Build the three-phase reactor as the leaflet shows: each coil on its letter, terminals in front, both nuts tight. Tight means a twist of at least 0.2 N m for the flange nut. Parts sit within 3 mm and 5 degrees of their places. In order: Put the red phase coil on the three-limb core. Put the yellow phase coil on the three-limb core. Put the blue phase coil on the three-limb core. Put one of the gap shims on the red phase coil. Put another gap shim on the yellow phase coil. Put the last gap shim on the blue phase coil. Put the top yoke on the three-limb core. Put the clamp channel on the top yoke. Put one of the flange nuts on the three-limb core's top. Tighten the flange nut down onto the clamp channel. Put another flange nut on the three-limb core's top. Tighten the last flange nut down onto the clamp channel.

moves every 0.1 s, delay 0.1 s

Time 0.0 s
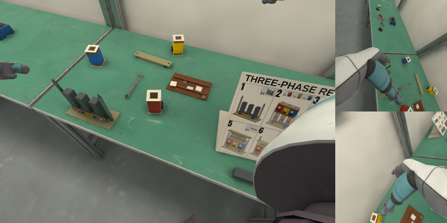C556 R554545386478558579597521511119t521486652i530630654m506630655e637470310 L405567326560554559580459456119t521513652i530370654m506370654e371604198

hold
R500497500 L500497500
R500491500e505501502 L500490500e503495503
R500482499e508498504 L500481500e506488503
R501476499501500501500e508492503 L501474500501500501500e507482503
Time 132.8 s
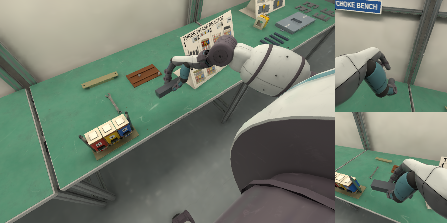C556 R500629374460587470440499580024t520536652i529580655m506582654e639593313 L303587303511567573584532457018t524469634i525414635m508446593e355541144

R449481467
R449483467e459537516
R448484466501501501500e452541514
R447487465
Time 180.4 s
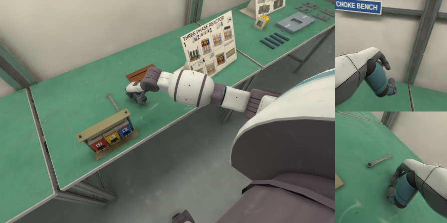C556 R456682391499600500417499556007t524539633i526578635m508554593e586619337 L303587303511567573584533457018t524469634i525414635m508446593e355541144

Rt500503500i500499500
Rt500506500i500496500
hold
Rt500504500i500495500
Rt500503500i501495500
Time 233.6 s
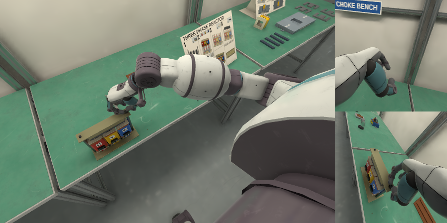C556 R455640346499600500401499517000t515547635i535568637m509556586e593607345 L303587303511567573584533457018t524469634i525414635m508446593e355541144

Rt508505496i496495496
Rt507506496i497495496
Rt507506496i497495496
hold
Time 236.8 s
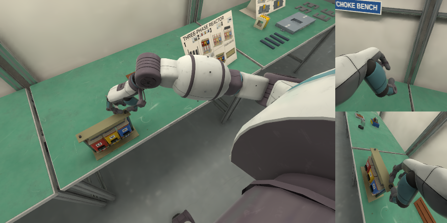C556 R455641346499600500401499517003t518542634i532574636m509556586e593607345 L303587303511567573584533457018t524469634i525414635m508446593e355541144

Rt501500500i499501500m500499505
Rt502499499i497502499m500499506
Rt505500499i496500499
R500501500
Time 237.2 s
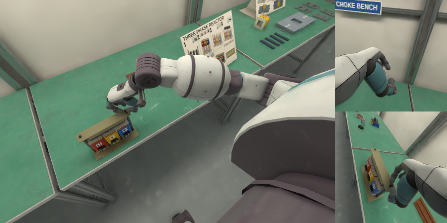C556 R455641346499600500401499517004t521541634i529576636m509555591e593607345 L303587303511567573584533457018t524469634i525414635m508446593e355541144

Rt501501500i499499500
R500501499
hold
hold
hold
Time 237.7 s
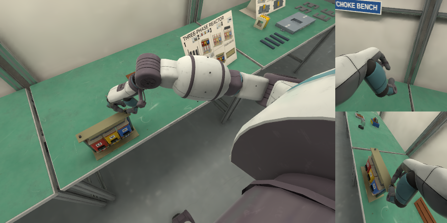C556 R455641346499600500401499517003t524541633i526576635m509554592e593607345 L303587303511567573584533457018t524469634i525414635m508446593e355541144

Rt500503500i500497500
Rt500504500i501495500
Rt500504500
Rt500504500i501495500
Rt500500499i500499499
Rt500504497i500496497m500500498
Rt501507496i501493496m500499496
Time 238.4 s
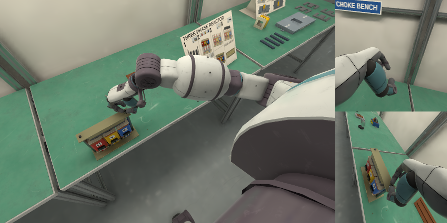C556 R455641346499600500401499517000t524544634i527572636m509554592e593607345 L303587303511567573584533457018t524469634i525414635m508446593e355541144

Rt501508496i501492496
Rm500500496
Ri502491496m500500496
Rm500500496
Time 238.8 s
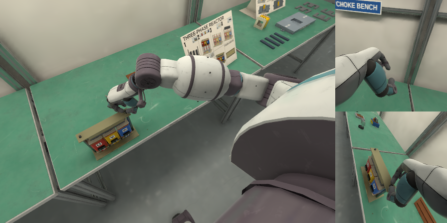C556 R455641346499600500401499517000t524543633i527572636m509554588e593607345 L303587303511567573584533457018t524469634i525414635m508446593e355541144

Rm500500496
hold
Rt501505498i501496498m500500502
Rt499496500i500504500m500500505
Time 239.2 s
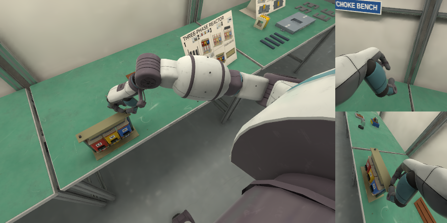C556 R455641346499600500401499517000t525543633i527572636m509554583e593607345 L303587303511567573584533457018t524469634i525414635m508446593e355541144

Rt498495500i501505500m500500506
Rt494496500i504503500m500500505
Rt490501500i509499500
Rt489505500i511495500m500501503
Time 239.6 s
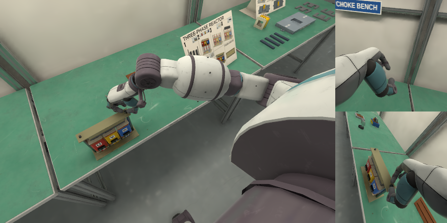C556 R455641346499600500401499517005t522540633i529576636m509554589e593607345 L303587303511567573584533457018t524469634i525414635m508446593e355541144

Rt492507500i507494500
Rt498508499i501493499m500501502
Rt505509498i496491497
Rt509510497i494490496m500500501
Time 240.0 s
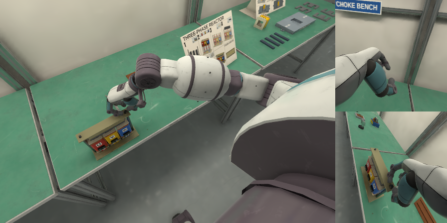C556 R455641346499600500401499517000t512546633i539570636m509555592e593607345 L303587303511567573584533457018t524469634i525414635m508446593e355541144

Rt509507498i495493497m500500501
Ri496495497
Rt508506497i496495497m500500501
Rt508506496i496495496
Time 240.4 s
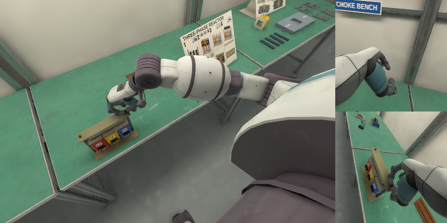C556 R455641346499600500401499516000t516547634i535566635m509555593e593607345 L303587303511567573584533457018t524469634i525414635m508446593e355541144

Rt509507496i496495496
Ri496495495
Rt508508495i496495495
Rt507508495m500500501
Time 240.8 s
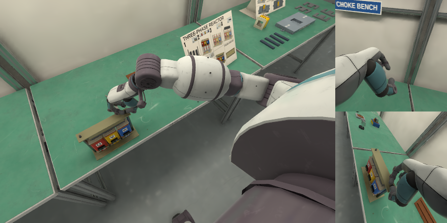C556 R455641345499600500401499516000t521546634i532568636m509555594e593607345 L303587303511567573584533457018t524469634i525414635m508446593e355541144

Ri498493496
Rt501498499i498502500
Rt499495500i499505500
Rt497494500i499506500
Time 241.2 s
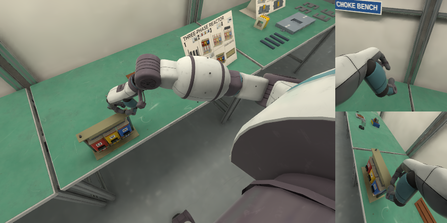C556 R455641345499600500401499516000t528545634i527571636m509555595e593607345 L303587303511567573584533457018t524469634i525414635m508446593e355541144

Rt495496500i503505500
Rt491500500i508500500
Rt487504500i511496500
Rt488506500i510494500
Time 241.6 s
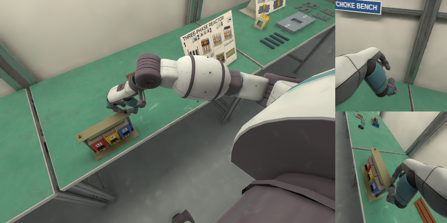C556 R455641346499600500401499517006t522539634i530576636m509555595e593607345 L303587303511567573584533457018t524469634i525414635m508446593e355541144

Rt494507499i504494499
Rt502509499i498492498
Rt508510497i494490496
Rt509507498
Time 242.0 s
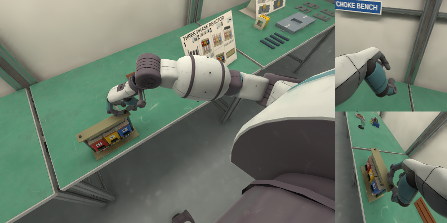C556 R455641346499600500401499517000t512547633i538569635m509555595e593607345 L303587303511567573584533457018t524469634i525414635m508446593e355541144

Ri496494497
Rt508506497
Rt508506496i496495496
R499501501t508506496i495495496
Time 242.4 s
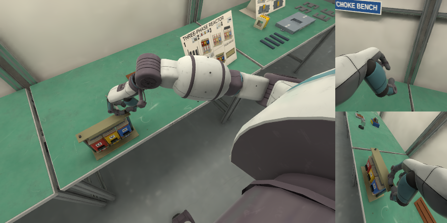C556 R455641346499600500401499516000t516547634i535567635m509555595e593607345 L303587303511567573584533457018t524469634i525414635m508446593e355541144

Rt508507496
Rt508507496i496495496
Ri497494496
Rt507508495
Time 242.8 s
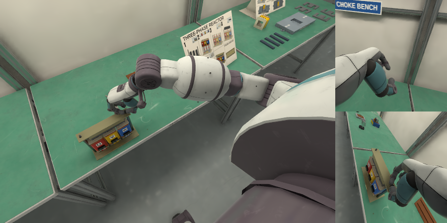C556 R455641345499600500401499516000t522545634i531569636m509555595e593607345 L303587303511567573584533457018t524469634i525414635m508446593e355541144

Rt502499499i497503500
Rt500496499i498504499
Rt498494500i498506500
Rt497495500i501505500
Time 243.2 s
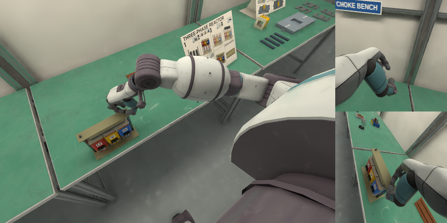C556 R455641346499600500401499516000t527543633i527572636m509555595e593607345 L303587303511567573584533457018t524469634i525414635m508446593e355541144

Rt493498500i506502500
Rt488503500i510498500
Rt487506500i511494500
Rt492507500i507494500
